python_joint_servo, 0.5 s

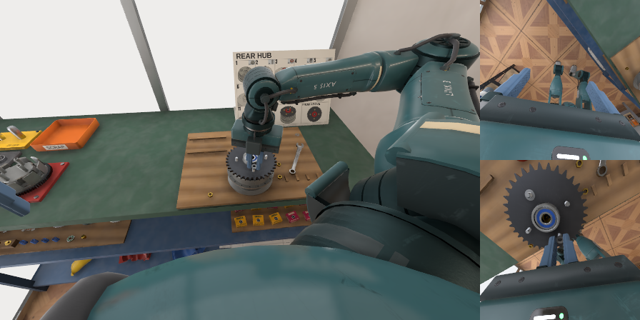R joints 113 74 -115 133 -87 84 -70, 325 -279 126, 0 0 -100, -79 -61 0, 14. L joints 106 48 -82 116 -71 103 -109, 378 177 261, 0 0 -100, 0 -100 0, 110. Torso joints 406. Base. Head -38 47. Camera 93 -49 484, 54 -42 -73, -61 -79 0
right.servo_j([1.973, 1.288, -1.999, 2.325, -1.519, 1.466, -1.216])
right.gripper.move(0.014)
left.servo_j([1.845, 0.833, -1.423, 2.017, -1.245, 1.800, -1.904])
left.gripper.move(0.110)
torso.move(0.406)
base.move(0.000, 0.000, 0.000)
head.move(-0.662, 0.814)

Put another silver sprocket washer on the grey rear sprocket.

right.servo_j([1.963, 1.285, -2.003, 2.322, -1.528, 1.458, -1.218])
right.gripper.move(0.000)
head.move(-0.659, 0.813)
